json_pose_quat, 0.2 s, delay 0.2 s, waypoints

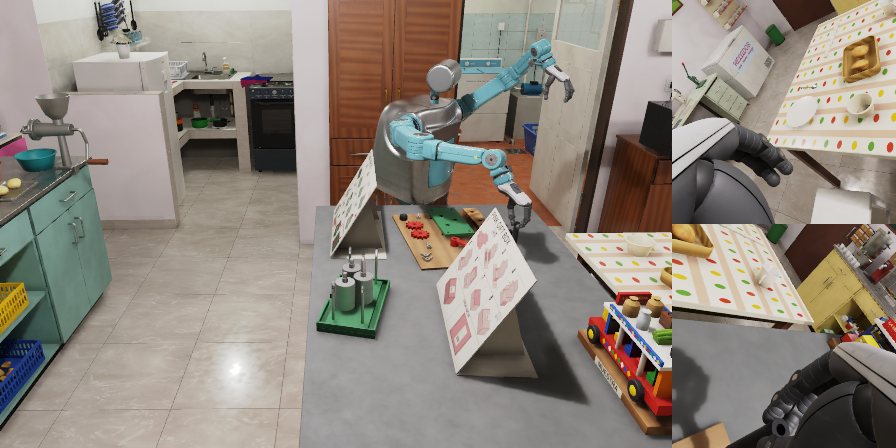R 676 -468 138, 0 1 -100, 97 -24 0, 9, tips 16 34 124, 24 58 125, 6 59 125. L 494 331 402, 0 0 -100, -100 -2 0, 69, tips 15 -5 125, 24 -89 126, 7 -89 126. Base. Camera 1229 -2080 854, -58 71 -41, 78 63 -1
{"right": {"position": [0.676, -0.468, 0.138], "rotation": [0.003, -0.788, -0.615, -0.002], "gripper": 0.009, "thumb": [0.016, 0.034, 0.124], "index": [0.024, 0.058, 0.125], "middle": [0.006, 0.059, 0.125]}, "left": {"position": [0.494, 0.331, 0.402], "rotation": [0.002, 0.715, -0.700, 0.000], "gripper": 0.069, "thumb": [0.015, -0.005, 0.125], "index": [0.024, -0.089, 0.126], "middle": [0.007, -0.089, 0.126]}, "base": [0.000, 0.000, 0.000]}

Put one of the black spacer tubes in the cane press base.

{"right": {"position": [0.652, -0.449, 0.209], "rotation": [0.000, -0.786, -0.618, 0.002], "gripper": 0.000, "thumb": [0.017, 0.044, 0.122], "index": [0.023, 0.053, 0.124], "middle": [0.006, 0.056, 0.125]}, "left": {"position": [0.503, 0.373, 0.351], "rotation": [0.002, 0.798, -0.602, 0.000], "thumb": [0.015, -0.004, 0.125]}}
